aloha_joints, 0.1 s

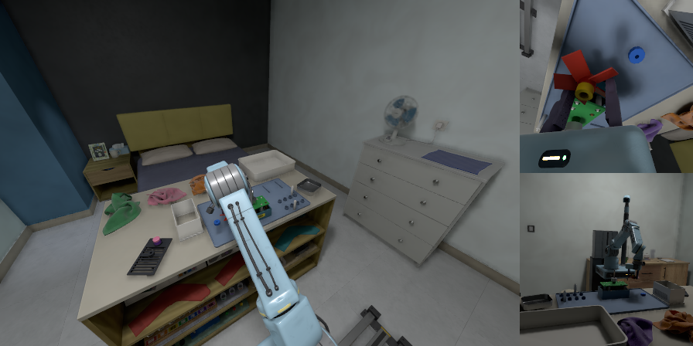R joints -5 49 -16 77 -4 65 12, 672 -49 123, 0 -1 -100, 69 72 -1, 47. Torso joints 516. Base. Camera 18 138 728, 74 -44 -50, -51 -86 0
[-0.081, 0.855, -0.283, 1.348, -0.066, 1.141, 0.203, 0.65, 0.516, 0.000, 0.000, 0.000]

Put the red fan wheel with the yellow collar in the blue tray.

[-0.110, 0.899, -0.318, 1.368, 0.005, 1.081, 0.362, 0.57, 0.516, 0.000, 0.000, 0.000]
